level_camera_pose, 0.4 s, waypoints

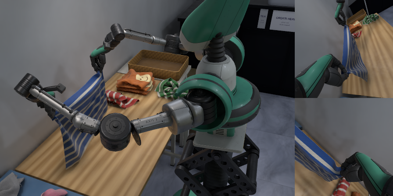R -250 669 1287, 1 100 0, -97 1 22, 0, tips 16 44 123, 22 55 126, 4 51 124, -12 47 122, -27 49 109. L -386 669 923, 0 100 0, 2 0 -100, 0, tips 16 -41 123, 17 -56 124, 7 -45 63, -10 -43 56, -22 -42 51. Base. Camera 978, -1 55 84, 100 3 0
R438667572501600500403501522000t500500500i500500500m500500500r500500500l500500500 L403667481500600500502500400000t500500500i500500500m500500500r500500500l500500500 B500500500

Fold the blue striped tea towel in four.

R440676571500600501403500522000t504532482i497479490m501493496 L406676480500600500502500400000t504471485i506530483m500500501
